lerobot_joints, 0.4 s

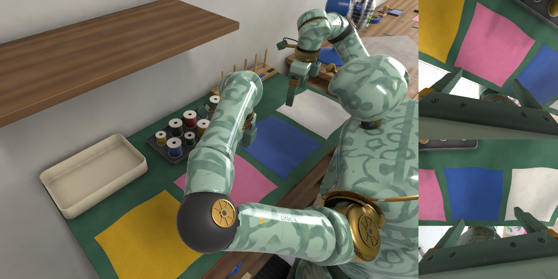R joints 142 42 -75 121 -102 134 -142, 409 -158 983, 0 0 -100, 0 -100 0, 110. L joints 151 43 -95 119 163 -117 115, 453 165 949, 0 0 -100, 0 -100 0, 110. Torso joints 94. Base. Camera 241 607 1480, 40 -60 -69, -84 -55 0
{"right_j1.pos": 142.4, "right_j2.pos": 41.9, "right_j3.pos": -75.2, "right_j4.pos": 121.4, "right_j5.pos": -101.7, "right_j6.pos": 134.0, "right_j7.pos": -141.8, "right_grip.pos": 100, "left_j1.pos": 150.7, "left_j2.pos": 43.4, "left_j3.pos": -95.2, "left_j4.pos": 118.7, "left_j5.pos": 163.0, "left_j6.pos": -117.0, "left_j7.pos": 114.8, "left_grip.pos": 100, "t1.pos": 93.9, "forward.pos": 0.0, "left.pos": 0.0, "turn_left.pos": 0.0}

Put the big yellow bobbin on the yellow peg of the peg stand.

{"right_j1.pos": 142.4, "right_j2.pos": 41.9, "right_j3.pos": -75.1, "right_j4.pos": 121.5, "right_j5.pos": -101.7, "right_j6.pos": 134.0, "right_j7.pos": -141.7, "right_grip.pos": 100, "left_j1.pos": 150.8, "left_j2.pos": 43.5, "left_j3.pos": -95.2, "left_j4.pos": 118.8, "left_j5.pos": 163.0, "left_j6.pos": -117.0, "left_j7.pos": 114.8, "left_grip.pos": 100, "t1.pos": 93.9, "forward.pos": 21.6, "left.pos": -4.2, "turn_left.pos": 1.0}
